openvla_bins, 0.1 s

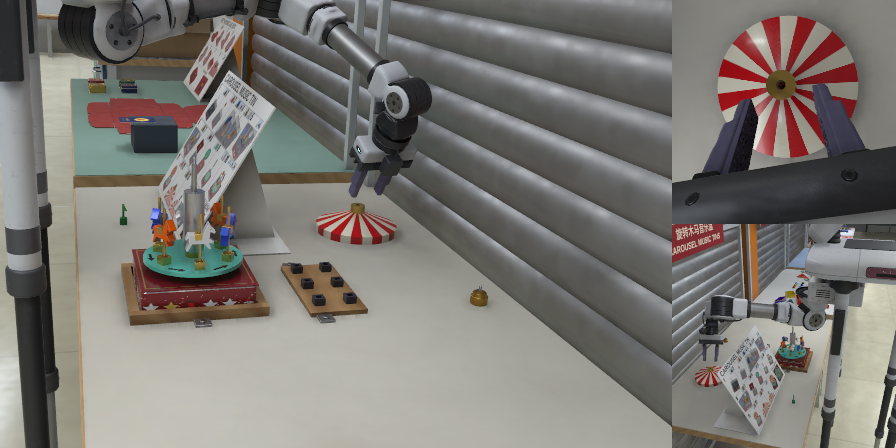R 59 -68 1542, -29 67 68, 88 -9 47, 46. Base. Camera 509, 7 -95 -31

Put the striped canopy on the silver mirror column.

126 133 133 127 134 130 106 128 128 128
